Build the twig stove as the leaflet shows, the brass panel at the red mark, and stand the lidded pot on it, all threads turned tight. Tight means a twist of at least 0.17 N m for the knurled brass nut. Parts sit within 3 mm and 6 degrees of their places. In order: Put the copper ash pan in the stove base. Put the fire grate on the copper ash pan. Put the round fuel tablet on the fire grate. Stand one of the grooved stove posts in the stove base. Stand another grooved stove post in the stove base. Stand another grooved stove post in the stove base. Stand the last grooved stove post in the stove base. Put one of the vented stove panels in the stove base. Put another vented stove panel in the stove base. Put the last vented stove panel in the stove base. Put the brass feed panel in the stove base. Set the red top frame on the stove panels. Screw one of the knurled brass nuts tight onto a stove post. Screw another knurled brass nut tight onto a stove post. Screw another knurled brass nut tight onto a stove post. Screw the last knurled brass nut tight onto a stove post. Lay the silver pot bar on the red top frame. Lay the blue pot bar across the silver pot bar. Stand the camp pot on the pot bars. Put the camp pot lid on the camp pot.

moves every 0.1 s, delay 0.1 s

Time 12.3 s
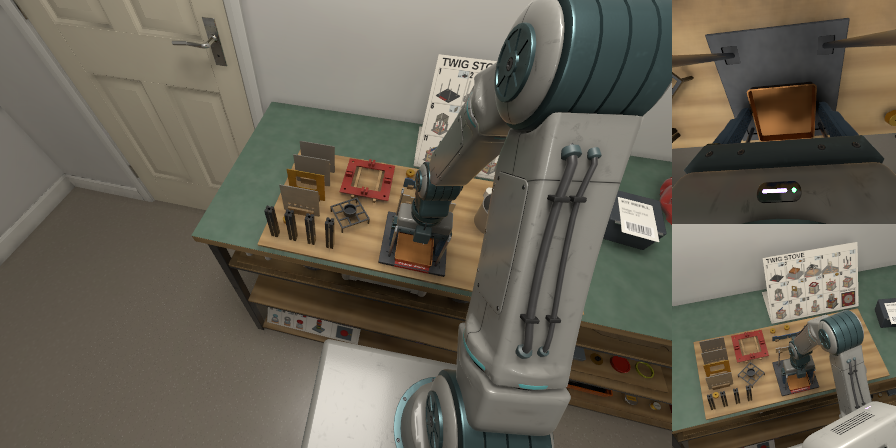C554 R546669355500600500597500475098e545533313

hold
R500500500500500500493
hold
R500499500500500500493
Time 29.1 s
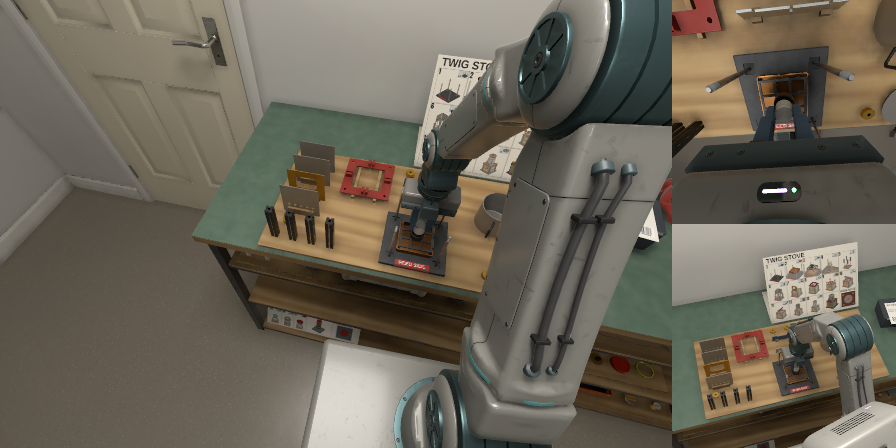C554 R548654361500600501597500476024e545528305

R500508500
R500507500
R500507500
R500507500
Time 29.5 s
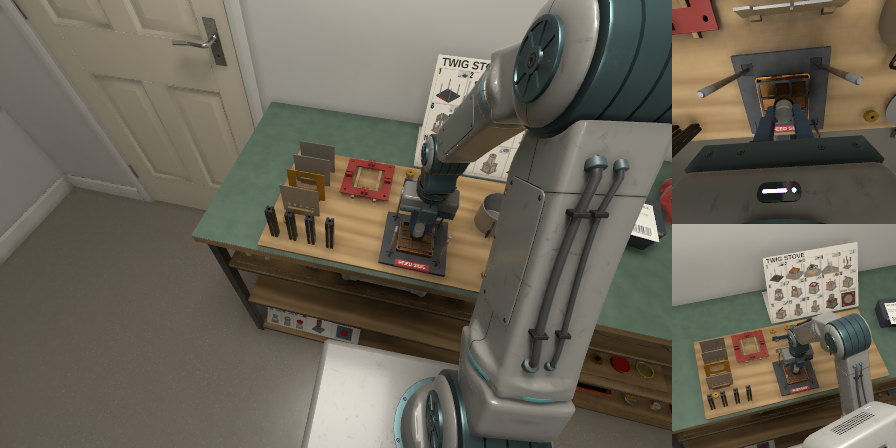C554 R548658361500600501597500476024e545529307

R500505500
hold
hold
R500500499500500500514
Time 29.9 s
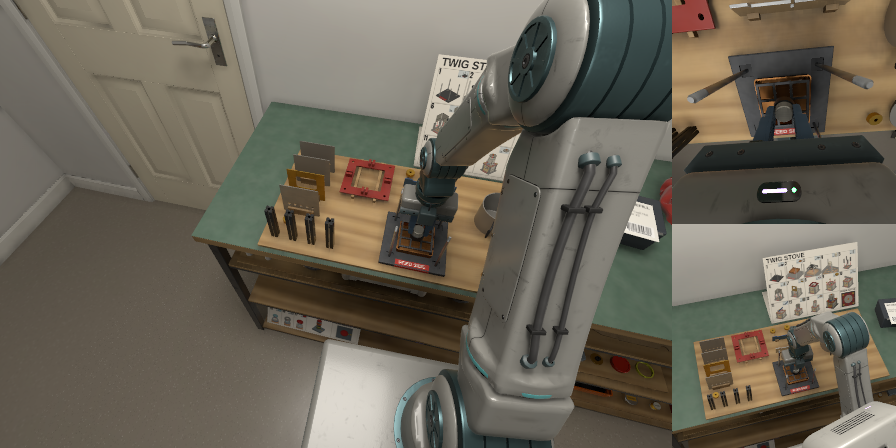C554 R547659361500600501597500476024e545530308

hold
hold
hold
R501498501
R500491500
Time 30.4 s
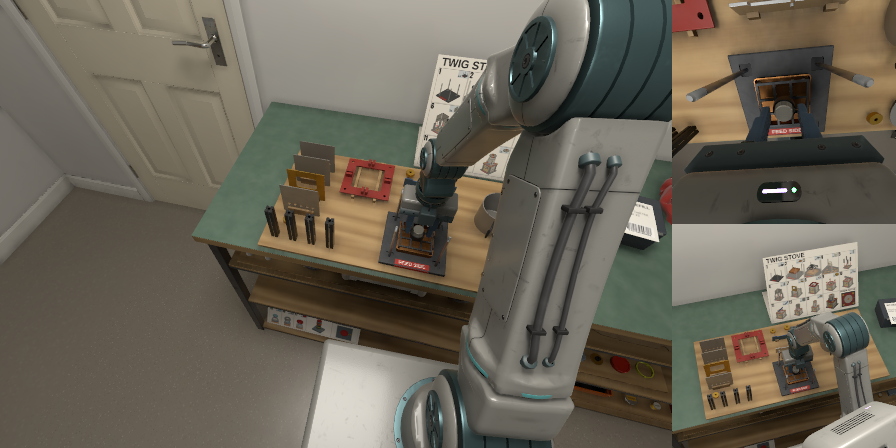C554 R547659360500600501597500476038e545530308

R499483500
R491477499
R481474500
R469471500
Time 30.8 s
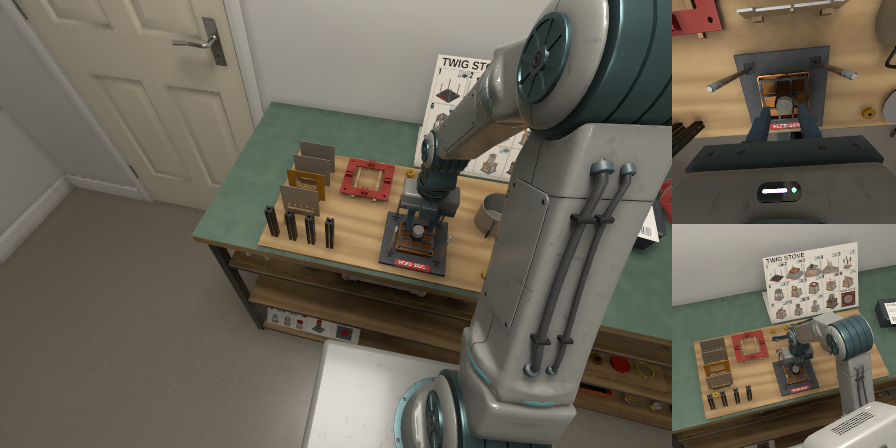C554 R545652360500600501597500476038e543526302

R462470499500500500493
R457473499
R454478499500500500495
R451486499
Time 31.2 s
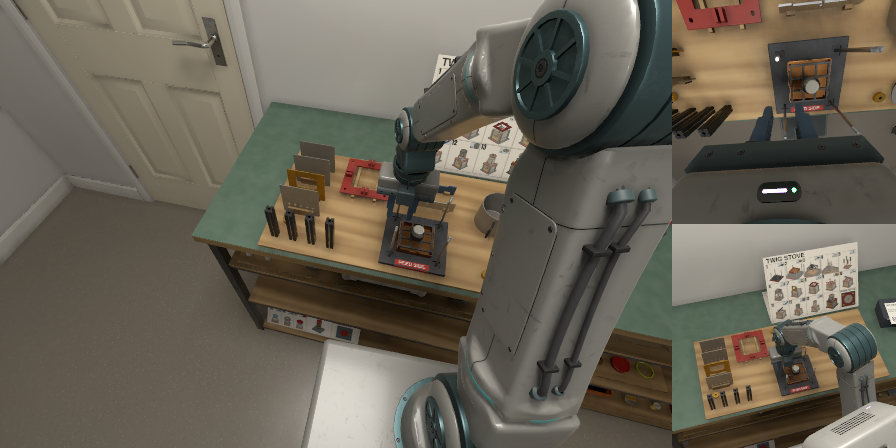C554 R529640360500600501597500476026e537523294

R449494498
R449500499
R450504499
R457507499
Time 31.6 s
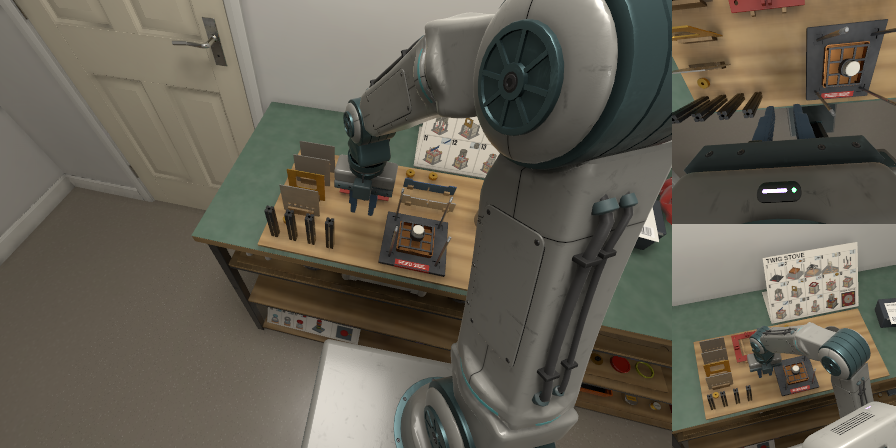C554 R508638360501600501597500476026e530524296

R467509499
R481510500
R491511500
R498507500
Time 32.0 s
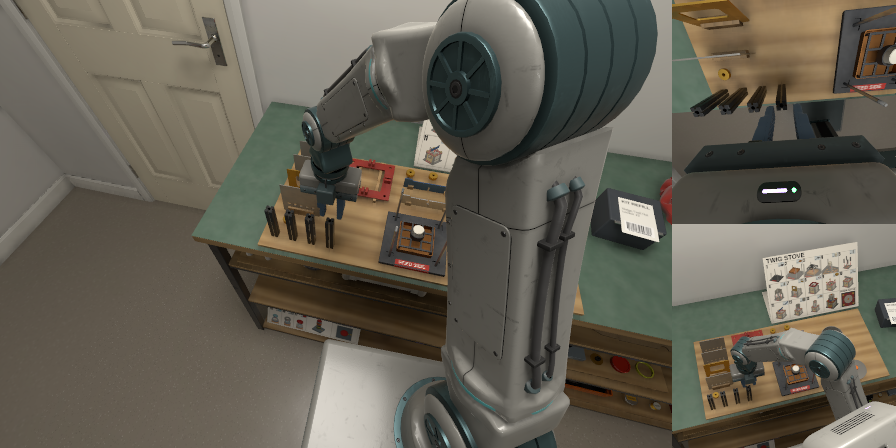C554 R496642360501600501597500476026e526527300

hold
hold
hold
R500507500
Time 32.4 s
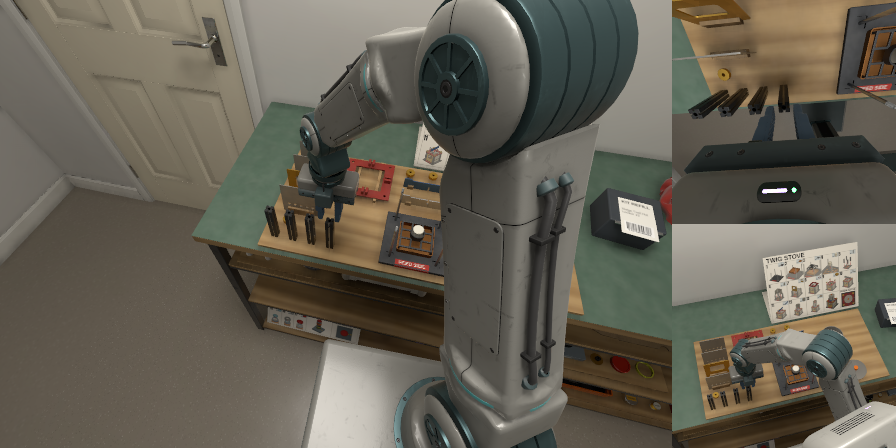C554 R495643360500600501597500476026e526527300

R500514500
R500519500
R500519500
R500515499
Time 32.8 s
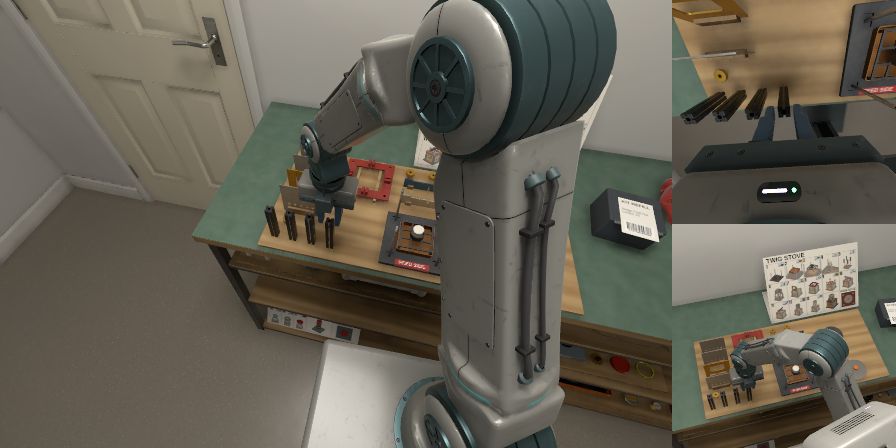C554 R495649360500600501597500476026e524529304

R500510500
R501506500
R501504500
R500502500
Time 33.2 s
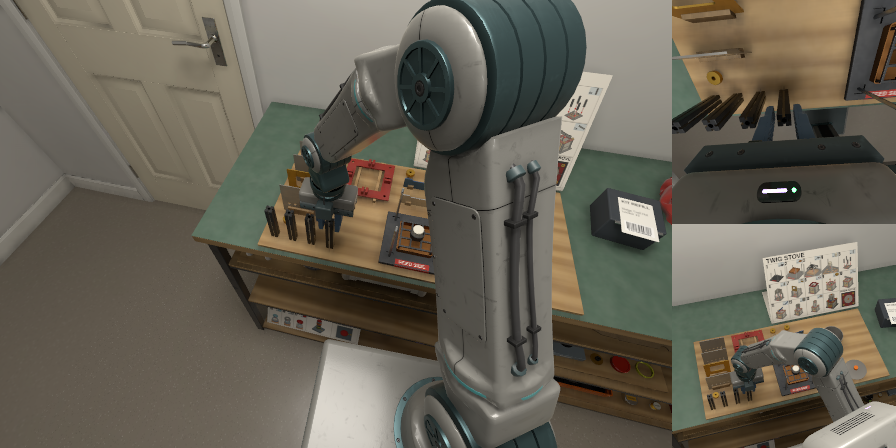C554 R495653360500600501597500476026e523531306

hold
hold
R501500500500500500493
hold
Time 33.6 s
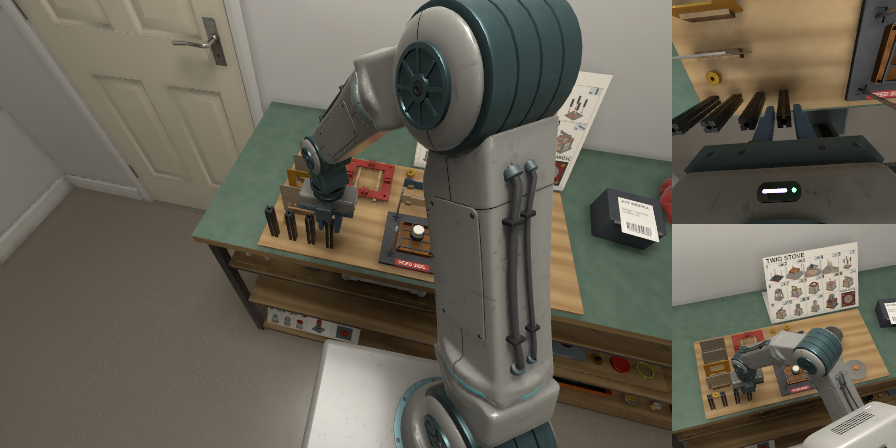C554 R495653360500600501597500476021e523531306

R500500500500500500493
hold
R500500500500500500493
hold
R500498500
R500490500500500500504
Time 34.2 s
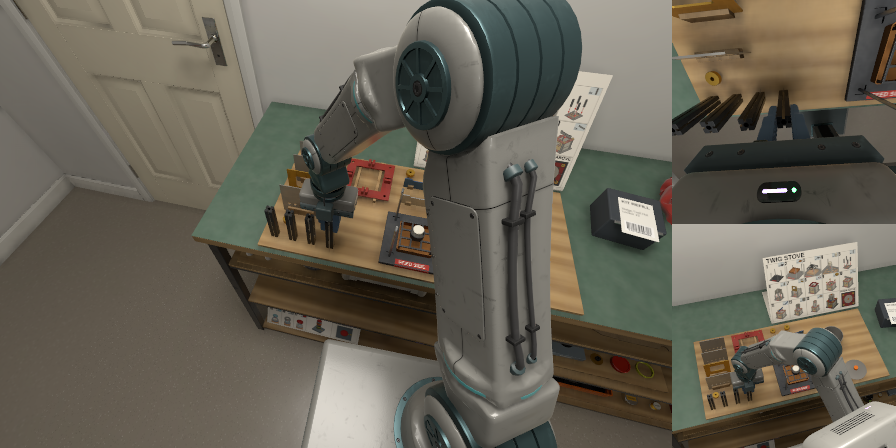C554 R495653360500600501597500476017e523531306

R500480500
R500471500
R502467500
R509469501
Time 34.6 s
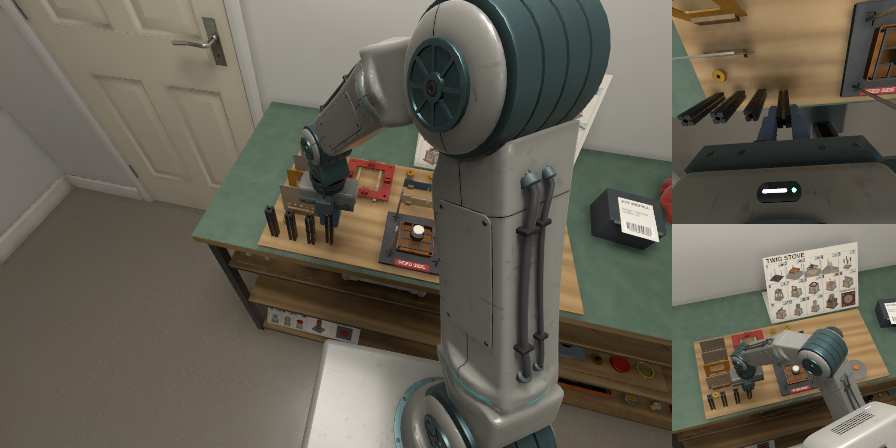C554 R495644360500600501597500476017e526527300

R519473503
R534477506
R546479508
R553481508
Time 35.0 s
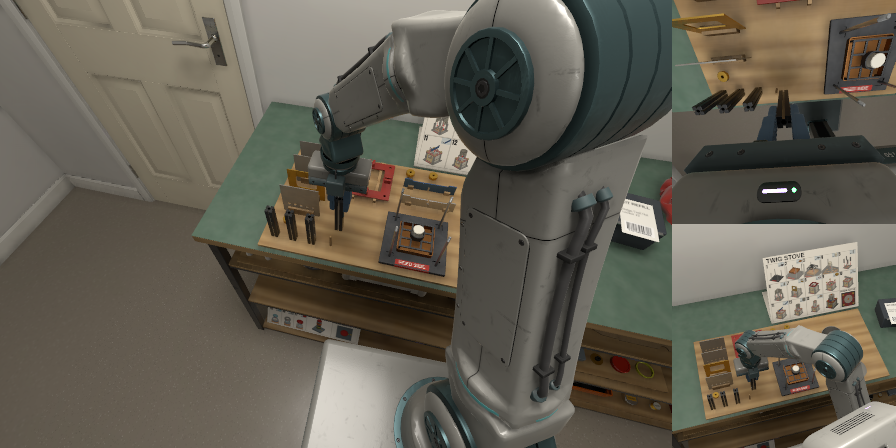C554 R506633361500600501597500476017e533523293

R554481509
R553480509
R553480509
R553480509
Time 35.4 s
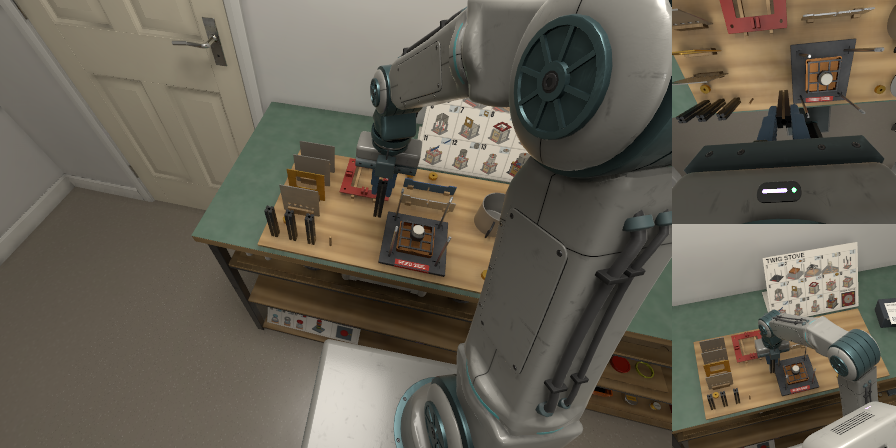C554 R528625364500600501597500476017e539521289

R554481509
R553481509
R552483508
R546491507
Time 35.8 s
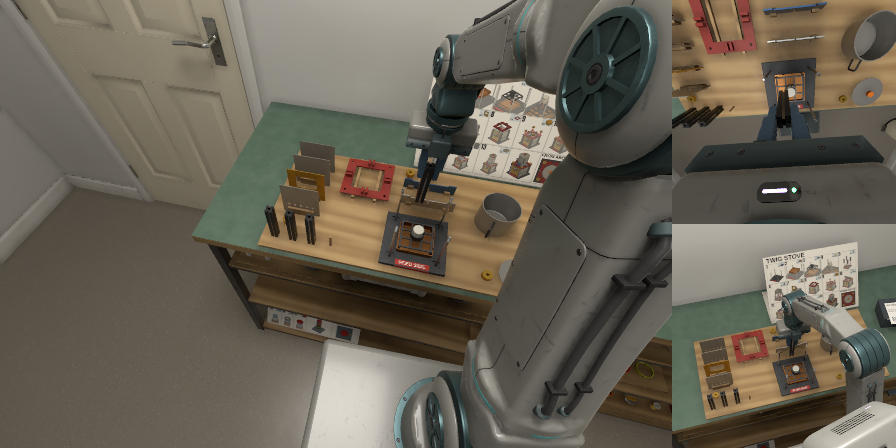C554 R551617368500600501597500476017e544521289

R538500506
R523507504
R511510502
R503508500
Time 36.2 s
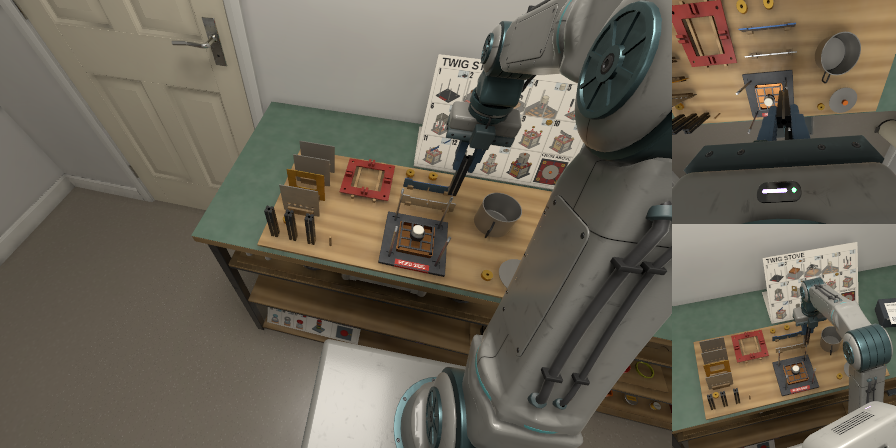C554 R564617370500600501597500476017e547522292

hold
hold
hold
R500503501
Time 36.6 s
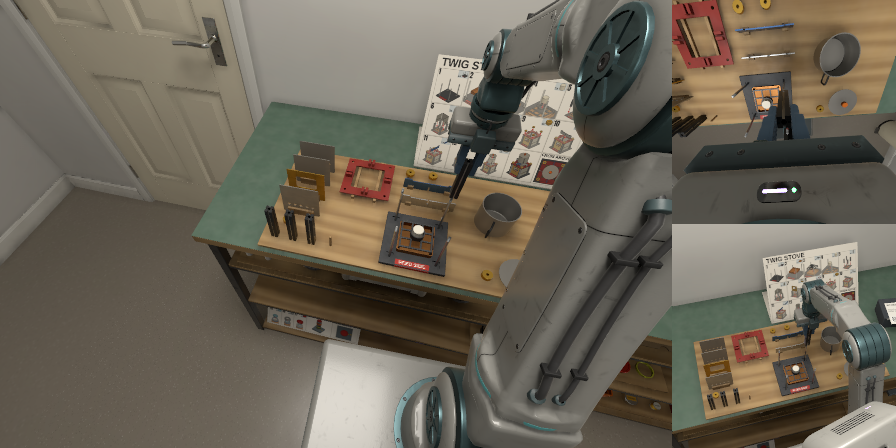C554 R564619370501600501597500476017e547522292

R500507501
R500510500
R500511500
R500519500
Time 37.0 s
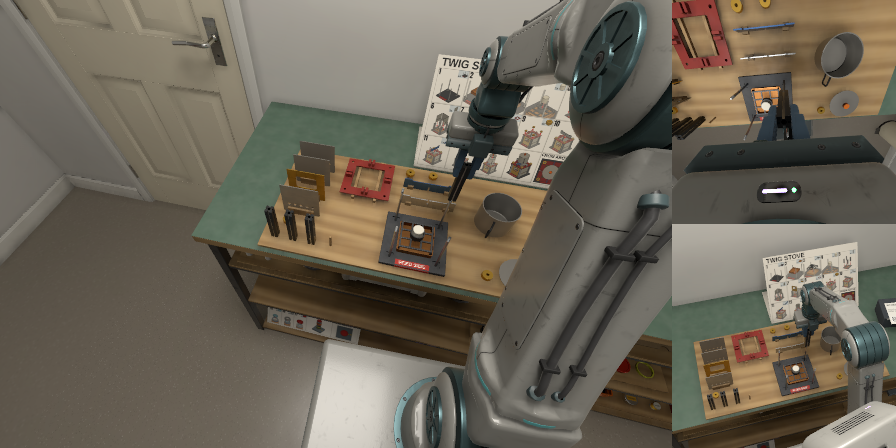C554 R564623370501600501597500476017e548523294

R500528500
R500534500
R500534500
R500535499
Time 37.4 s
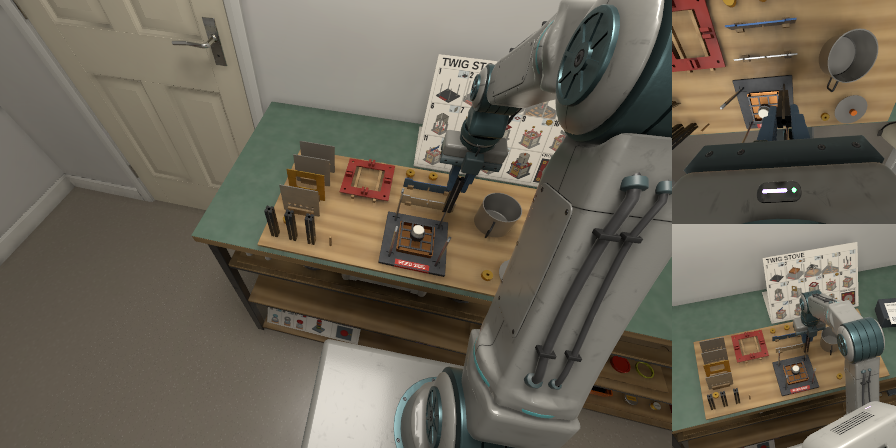C554 R564636370501600501597500476017e549526300

R500534500
R500529500
R500523500
R500517499
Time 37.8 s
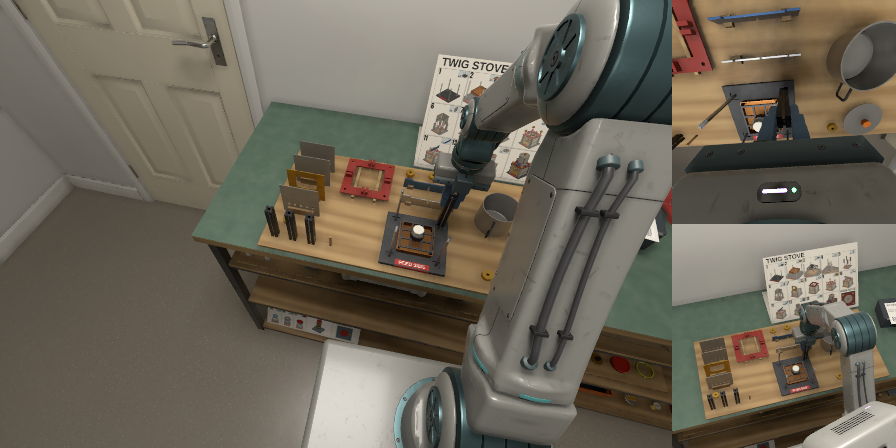C554 R564648370500600501597500476017e550530307

R500511500
R500505500
hold
hold
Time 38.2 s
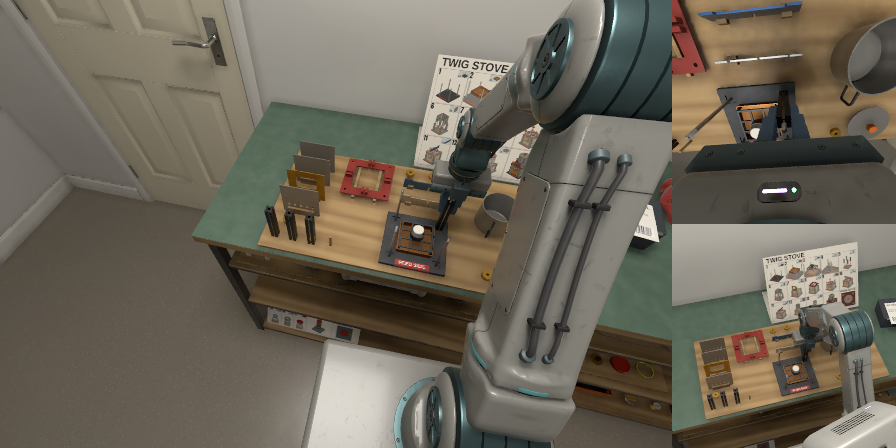C554 R564651370500600501597500476017e550531309

R500500500500500500512
hold
hold
hold
R500495500
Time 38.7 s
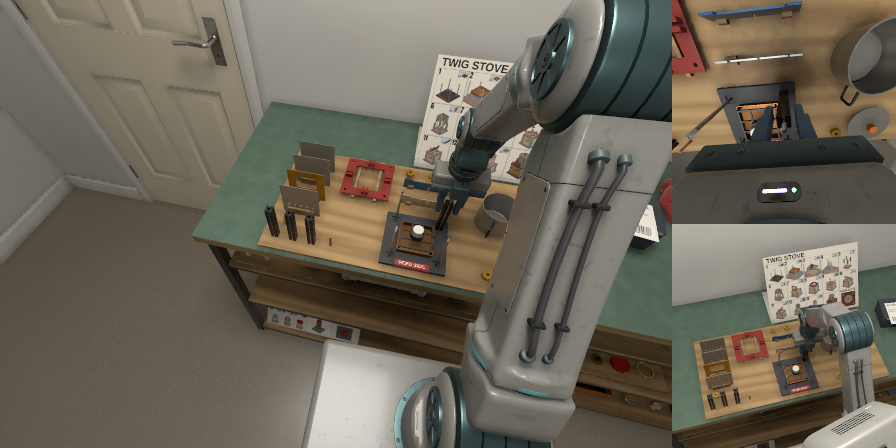C554 R564651370500600501597500476029e550531309

R500485500
R500474500
R500465499
R497467499499498500504
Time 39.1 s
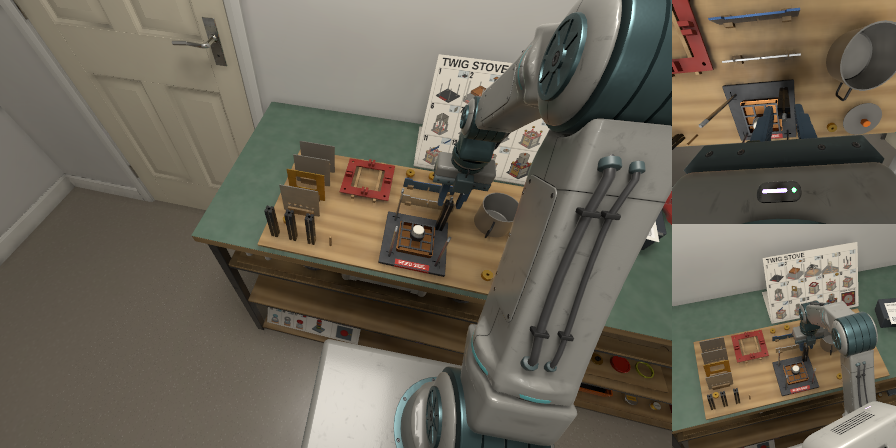C554 R564642370501600501597500476029e549527303

R491477499499495500500
R478489498500488500500
R463497496500479500500
R451500495500472500500
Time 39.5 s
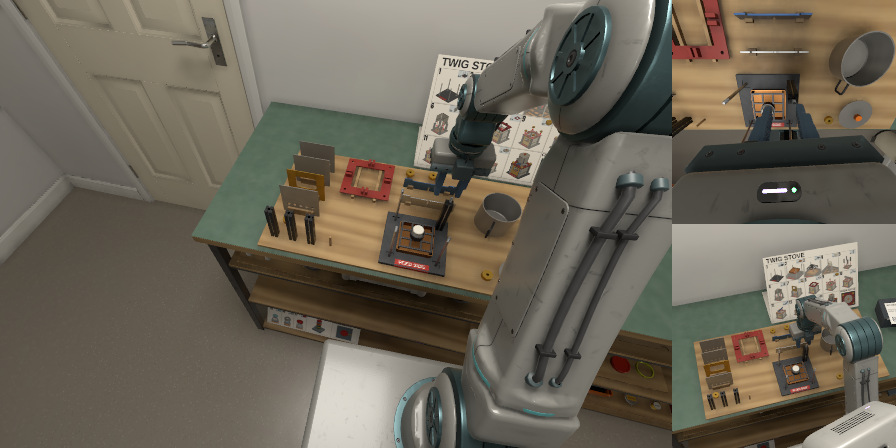C554 R556635369501600501600499493033e546525299

R445501495499470500500
R444502494499469500500
R444502493500468500500
R444503493500468501500
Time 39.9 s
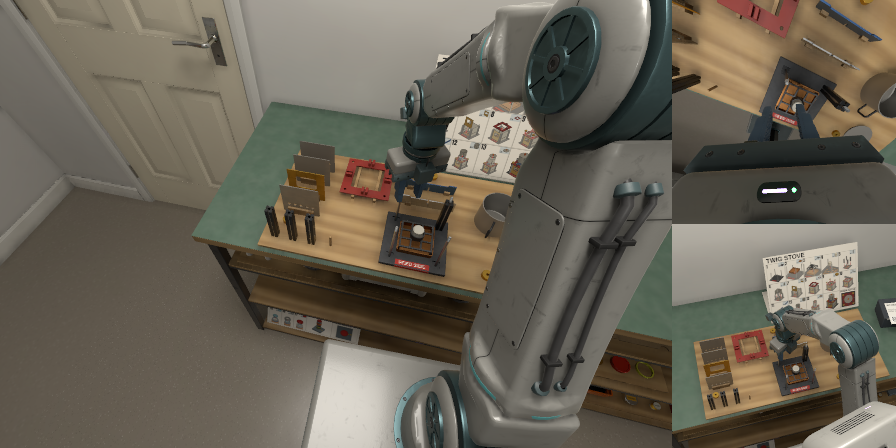C554 R532636367501600501593499537033e541524298

R443503494500468501500
R443503495500468500500
R444503494500468500500
R445503494500469500500
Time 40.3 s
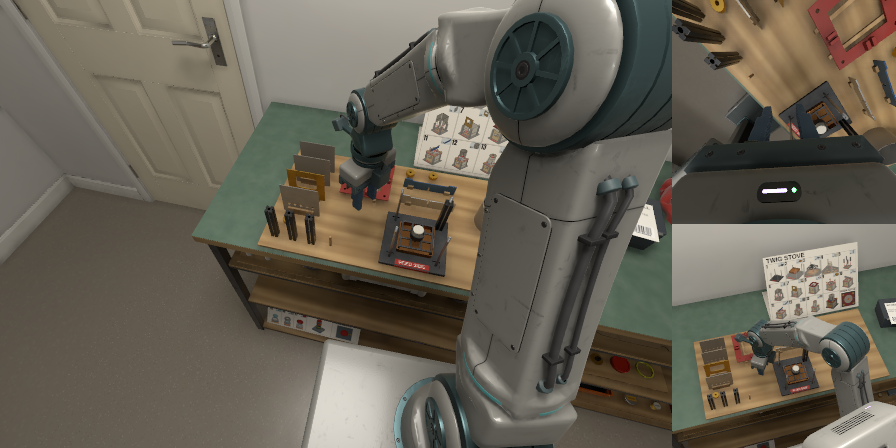C554 R508637365501600501566499575033e536526300

R446504494500470500500
R450505495500473501500
R459506495500477501500
R472507497500483500500
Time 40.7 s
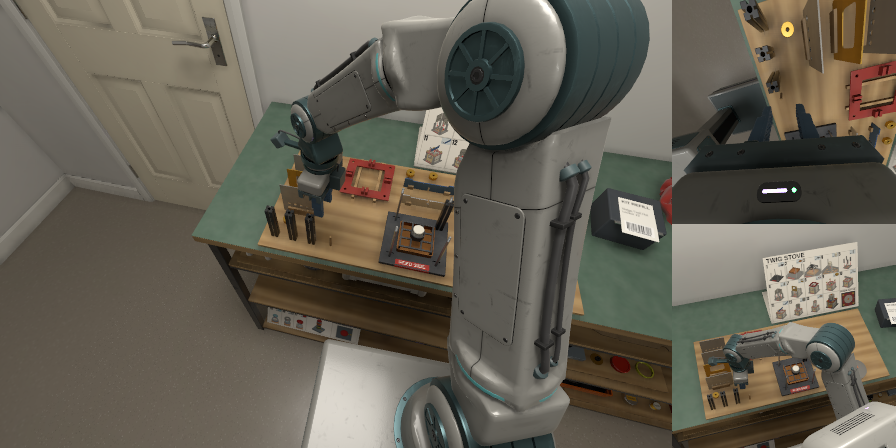C554 R488639363500600501531499595033e530529305

R485510498500491500500
R494510500
hold
hold
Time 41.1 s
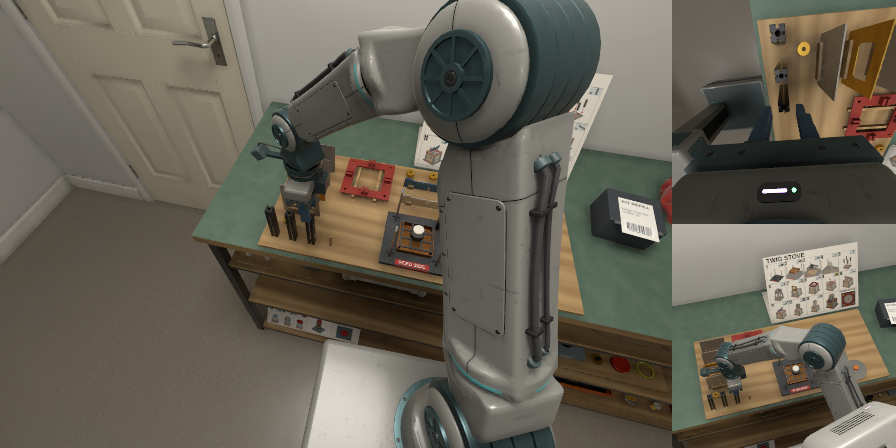C554 R484643363500600501524499597033e528531308

hold
R501507500
R501514500
R500519500
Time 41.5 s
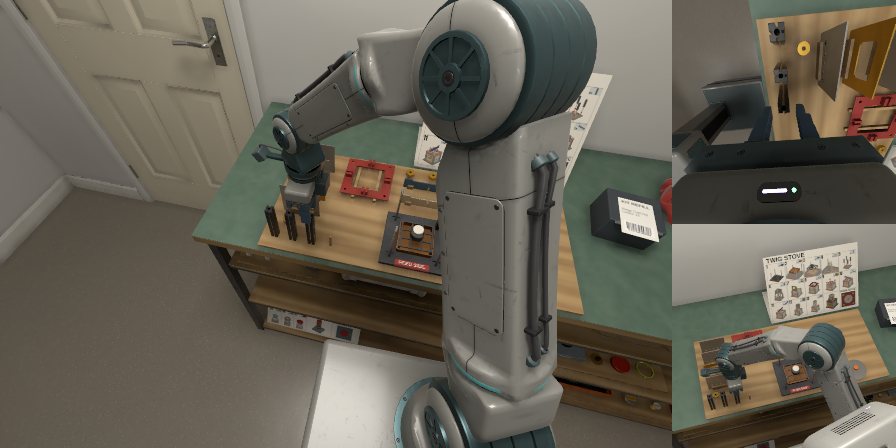C554 R484646363500600501524499597033e527532310

R500519500
R500516499
R500511499
R500506500
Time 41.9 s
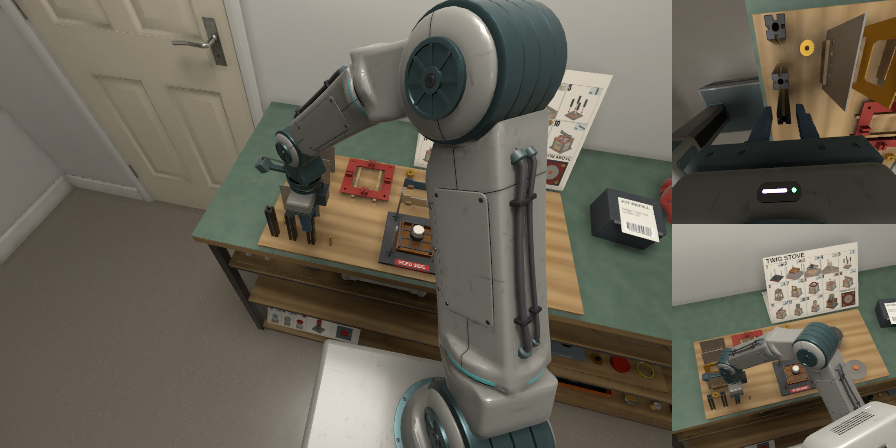C554 R484652362500600501524499597033e526535313

R501504500
hold
hold
R500499500500500500493
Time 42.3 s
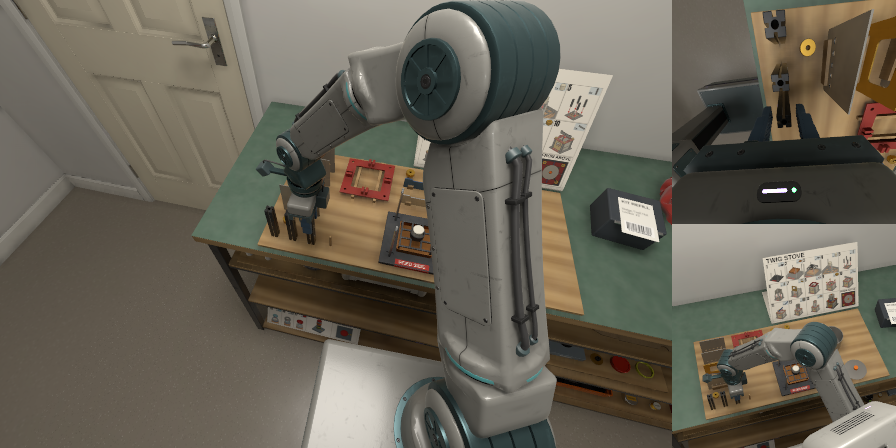C554 R484653362500600501524499597033e525535313

hold
R500500500500500500493
hold
R500500500500500500493
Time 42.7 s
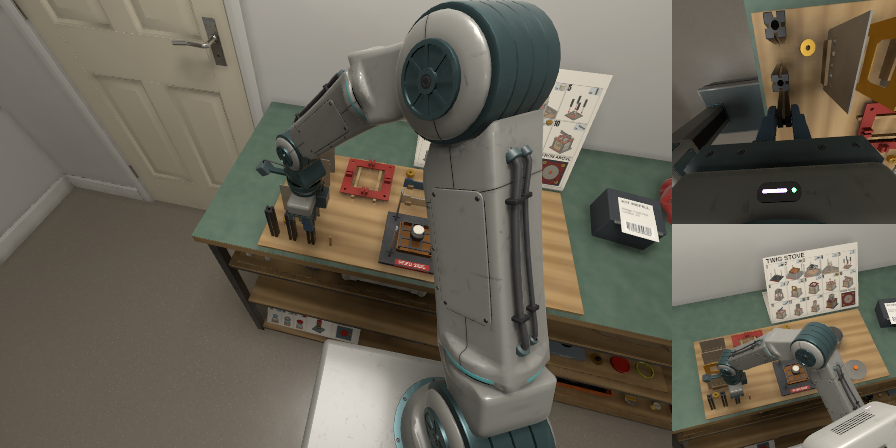C554 R484653362500600501524499597019e525535313

hold
R500498500
R500491500
R500481500500500500493
